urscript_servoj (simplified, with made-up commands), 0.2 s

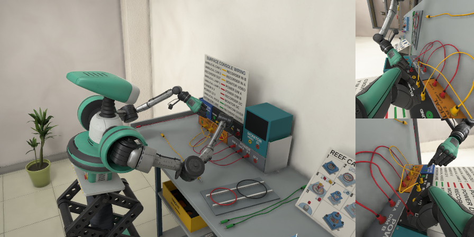R joints 74 26 -44 75 69 -59 -73, 715 -88 146, 70 -2 -71, 2 100 -1, 14, tips 15 27 124, 15 67 125, 6 43 74, -10 40 66, -22 40 58. L joints 67 34 -35 87 77 -66 -81, 666 117 172, 73 -9 -68, 12 99 0, 6, tips 15 -31 125, 15 -61 126, 6 -43 74, -10 -40 66, -21 -39 59. Torso joints 208. Base. Camera -262 -1272 948, 43 79 -43, 88 -47 0
right: servoj([1.2893, 0.4552, -0.7737, 1.3037, 1.2039, -1.0328, -1.2791])
right: rq_move(218)
right: set_thumb([0.015, 0.027, 0.124])
right: set_index([0.015, 0.067, 0.125])
right: set_middle([0.006, 0.043, 0.074])
right: set_ring([-0.010, 0.040, 0.066])
right: set_little([-0.022, 0.040, 0.058])
left: servoj([1.1730, 0.5855, -0.6144, 1.5228, 1.3387, -1.1502, -1.4154])
left: rq_move(238)
left: set_thumb([0.015, -0.031, 0.125])
left: set_index([0.015, -0.061, 0.126])
left: set_middle([0.006, -0.043, 0.074])
left: set_ring([-0.010, -0.040, 0.066])
left: set_little([-0.021, -0.039, 0.059])
set_torso([0.208])
set_base([0.000, 0.000, 0.0000])

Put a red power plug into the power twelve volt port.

right: servoj([1.2805, 0.5107, -0.7912, 1.4893, 1.0492, -1.0688, -0.9974])
right: rq_move(221)
right: set_middle([0.006, 0.044, 0.075])
left: rq_move(255)
left: set_thumb([0.015, -0.037, 0.125])
left: set_index([0.016, -0.054, 0.126])
